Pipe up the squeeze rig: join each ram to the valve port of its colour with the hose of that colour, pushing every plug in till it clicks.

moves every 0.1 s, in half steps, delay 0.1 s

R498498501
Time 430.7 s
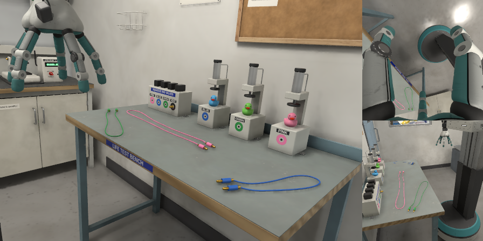C516 R438518384501600500420500560158t500410647i585472647m553573647r447573647l415472647e420357399

R498504501
R500516503e500516500
R500532503e498532501
R500544503e500544500
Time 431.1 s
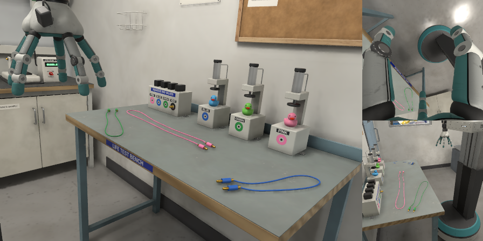C516 R438523384500600501420500560158t500410647i585472647m553573647r447573647l415472647e420360399

R498552501e506552495
R500550500e506550495
R500542500e502544499
R500540503e500540500
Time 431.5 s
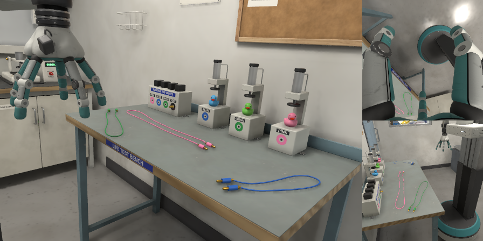C516 R438534384500600501420500560158t500410647i585472647m553573647r447573647l415472647e421371398

R500540503e500540500
R500538503e498540501
R498536501e497538502
R498528501e492532506
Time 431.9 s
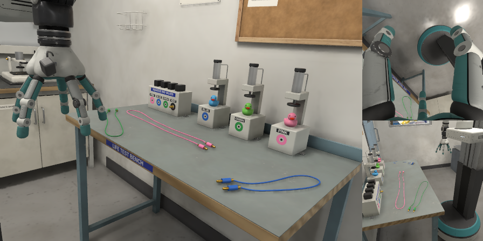C516 R438542384500600501420500560158t500410647i585472647m553573647r447573647l415472647e421379398

R498514501e490518507
hold
hold
hold
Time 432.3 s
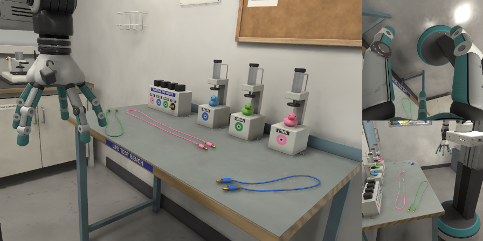C516 R438543384501600501420500560158t500410647i585472647m553573647r447573647l415472647e420381399

hold
R498500517501496502500t500501500i499500500m499499500r501499500l501500500
R496502535504490502500t500504500i496501500m497496500r503496500l504501500
R493502555508484504500t500508500i493502500m496494500r504494500l507502500
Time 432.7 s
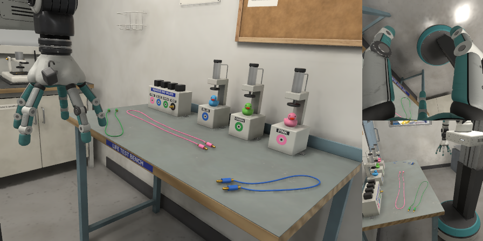C516 R437543387500600502418499557158t500412647i584473647m551571647r449571647l416473647e421381401

R492502566509480506500t500510500i491503500m495493500r505493500l509503500
R492502576509476506500t500510500i490503500m494492500r506492500l510503500
R489504583512472506500t500508500i490504500m494492500r506492500l510504500
R489504586512470506500t500506500i490504500m494491500r506491500l510504500
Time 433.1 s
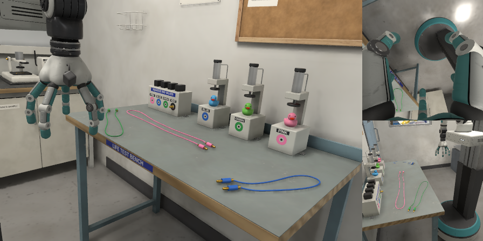C516 R435544403494599508410491542135t500425647i572477647m544561647r456561647l428477647e425381407

R489504586512470506500t500505500i490504500m494491500r506491500l510504500
R492504586512468506500t500506500i490503500m494491500r506491500l510503500
R490506587512466506500t500506500i490503500m494491500r506491500l510503500
R489506586514464505500t500508500i489503500m493491500r507491500l511503500
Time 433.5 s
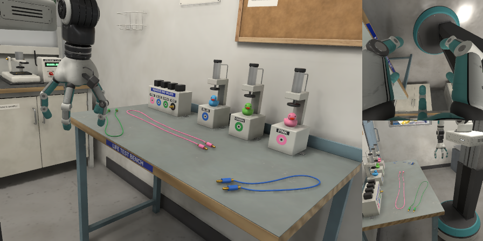C516 R433545422487598514403484518113t500432647i559481647m537550647r463550647l441481647e432383417

R490504584512462503500t500508500i489503500m493491500r507491500l511503500
R490504584511462502500t500509500i489503500m493491500r507491500l511503500
R489506586511460502500t500509500i489504500m493491500r507491500l511504500
R489506586511458502500t500508500i489504500m493491500r507491500l511504500
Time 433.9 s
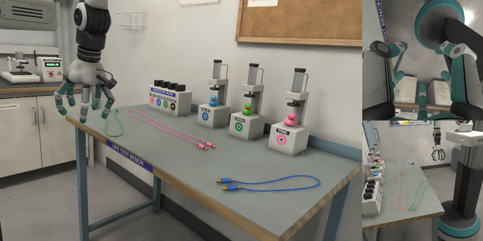C516 R431547440480596517402482488088t500443647i547485647m529540647r471540647l453485647e438385430

R490506584510458500500t500509500i489504500m493490500r507491500l511504500
R490506584512460499500t500510500i489504500m493490500r507490500l511504500
R490506584512460499500t500511500i489504500m493490500r507490500l511504500
R490506584512460496500t500511499i489504499m493491499r507490499l511504499
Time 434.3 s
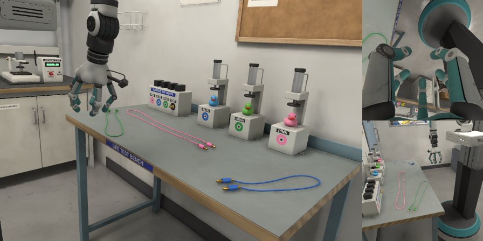C516 R428549461474595516413484454057t500457647i532490647m519527647r480527647l468490647e440387447

R490506584512460496500t500511499i489503499m493491499r507490499l511503499
R490508584514460495500t500511500i494502500m496495500r504495500l506502500
R490508584514462495500t500511500i495501500m497496500r503496500l505501500
R489508583515464494500t500511500i497501500l503501500
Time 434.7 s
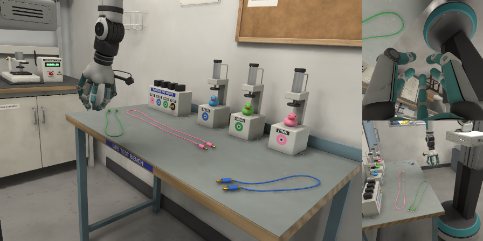C516 R426550477473595517427491432038t500469647i524492647m515520647r485520647l476492647e438389464

R490506584515466494500t500504498i493502497m496494497r505494497l507502497
R490506584515468494500t500515493i476508487m486480487r514480487l524508487
R490508584517470492500t500502500i501500500m500500501r499501500l499500500
R488510581517472492500t500503500i497501499m498497499r502497499l503501499
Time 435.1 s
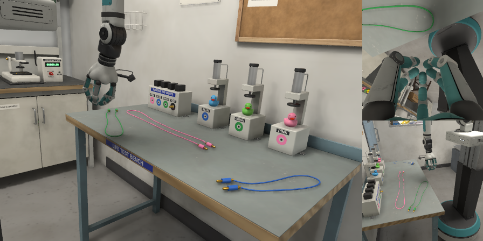C516 R424553498473594520448504415016t500480644i513495643m508511643r492512643l487495643e433392478

R490508580517472492500t500511495i488505492m492489492r508489492l512505492
R491508582517474492500t500498502i507498503m504506503r496506503l493498503
R489510583518474491500
R489510583518476491500m507510505
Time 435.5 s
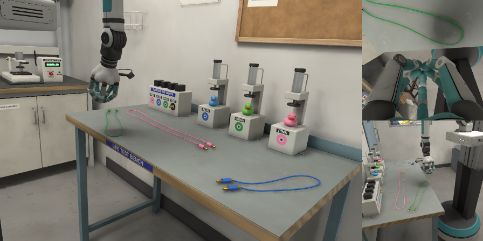C516 R422555516474593526467517407024t500479646i518494645m511516646r489516645l482494645e428396488

R491510582518478491500
R491510582517478490500
R490510580519480489500
R488512581520480490500
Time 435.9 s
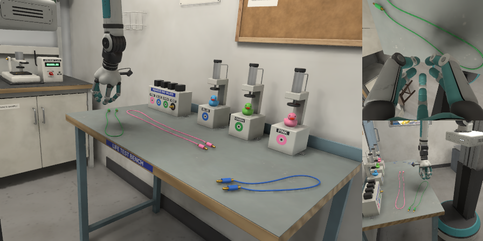C516 R420557532476591533482529406029t500477647i521493646m513519647r487518646l479493646e423400497

R488512581520480490500
R490514580519482489500
R490514580519484489500
R490514580519484489500
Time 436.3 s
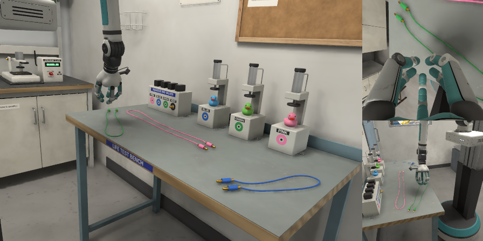C516 R417561551478588542497542409030t500477647i521493646m514519647r487518646l479493646e419406504

R490516580520484487500
R488520578520484487500
R487520577520484487500
R488520568518486487500
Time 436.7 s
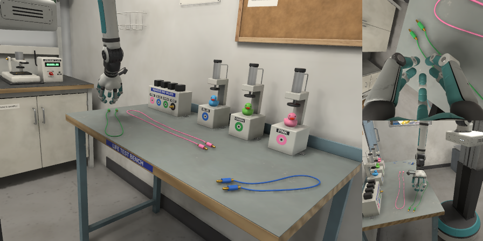C516 R414565571481583552515555418030t500477647i521493646m514519647r487518646l479493646e414415511

R490522557516490488500
R493520540513494490500
R495516526508496494500
R498506511505498496500
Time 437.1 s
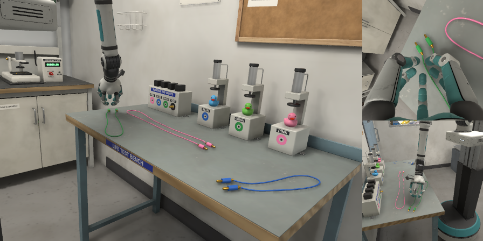C516 R413569579483580557522560423030t500477647i521493646m514519647r487518646l479493646e412422516

R500500500502498499500
R500498497
hold
R498502501
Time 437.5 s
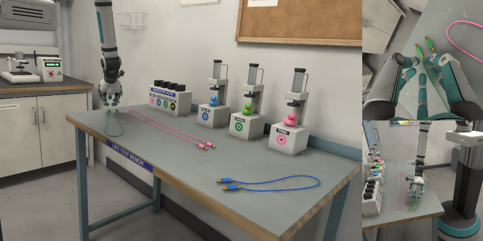C516 R413570579483580557523560423030t500477647i521493646m514519647r487518646l479493646e412422516

R493518520
R484534539
R480538547
R483532545
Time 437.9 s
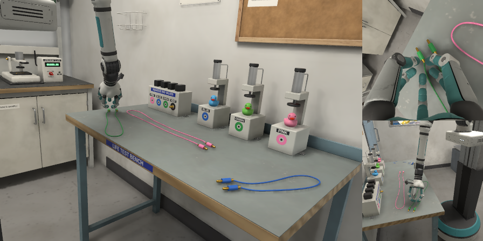C516 R410576587483580557523560423030t500477647i521493646m514519647r487518646l479493646e409430519

R490526530
R493520518
R497514510
R500508503t500502500i499500500m499498500r500499500l501500500
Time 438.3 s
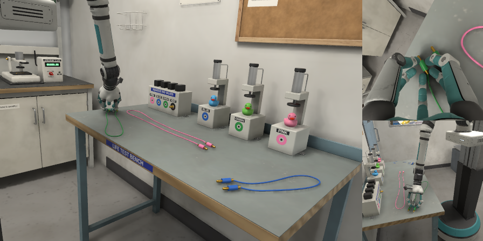C516 R409581592483580557523560423030t500477647i521493646m514519647r487518646l479493646e407436521

R502504499t500505500i496501500m497496500r502496500l504501500
R500502497t500508500i493502500m495493500r504494500l507502500
Rt500505500i491503500m497496500r506492500l509503500
R500500497t500505500i496501500m497495500r503496500l504501500
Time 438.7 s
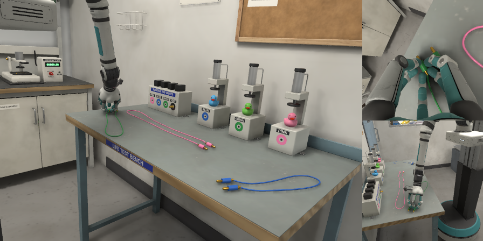C516 R409582592483580557523560423018t500484647i516495647m511514647r490513647l484495647e407437521

R500500497t500504500i495502500m499500499r500501500l505502500
R500500497t500502498i497501498m496496497r503497497l503501498
Rt500502498i496502497m495495496r505496497l504501497
Rt500503498i495501497m494494497r506494497l505501497
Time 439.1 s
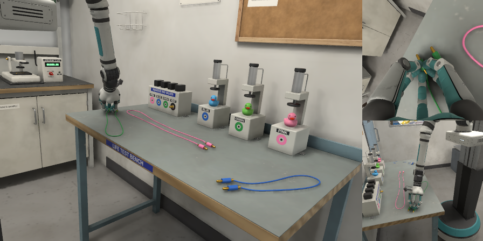C516 R409583592483580557523560423012t500487645i511496645m510511646r490511646l489496645e407437521

R500492497i496501498
R500486497
R500478497
R500472497
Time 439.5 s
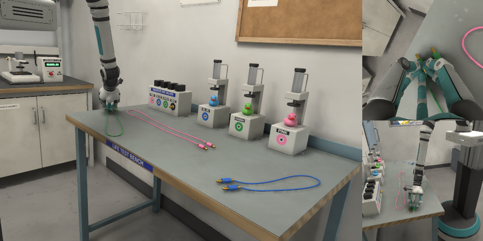C516 R409580592483580557523560423009t500488645i511496645m509510646r491509646l489496645e407435521

R499466498
R499464498
R500476497
hold
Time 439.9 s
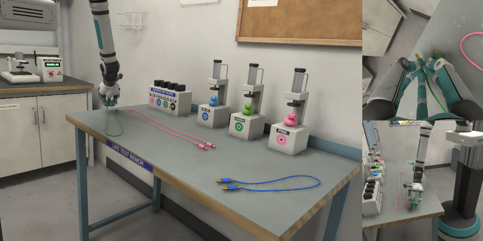C516 R409574592483580558523560423009t500488645i511496645m509509646r491509646l489496645e406430520

hold
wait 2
R500496497
R499494496
hold
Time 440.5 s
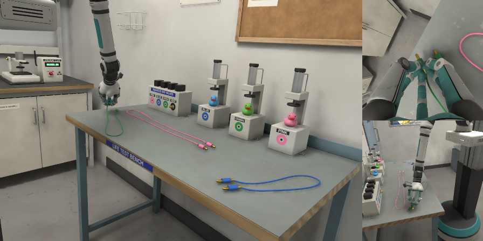C516 R409574592483580557523560423009t500488645i511496645m509509646r491509646l489496645e406429520

hold
hold
R505482496496504501500
R511464494491512502500
R528454494487520500500
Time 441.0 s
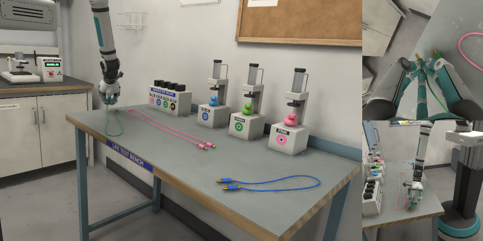C516 R410571592485582556519558421009t500488645i511496645m509509646r491509646l489496645e406425519

R546454491484528499500
R564460490483536498500
R577470490482542496500
R583482491486544495500
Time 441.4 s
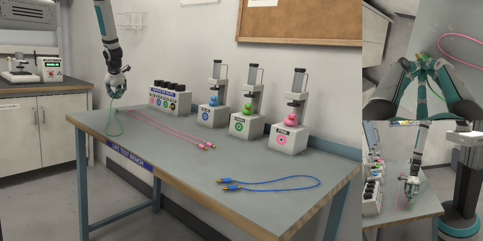C516 R425562590501589546495546411009t500488645i511496645m509509646r491509646l489496645e407417516

R581488492492542496500
R561494492494530495500
R539496496496516491500
R526500498494508489500
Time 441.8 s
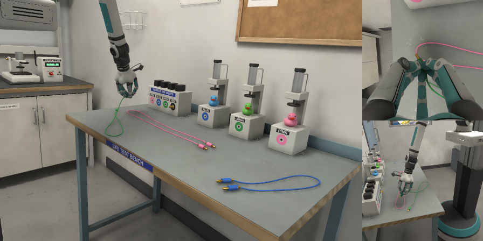C516 R437562589512590541481543412009t500488645i511496645m509509646r491509646l489496645e409417515

R522502496494508489500
R524500495496508491500
R525498497497508490500
R538502497499516488500
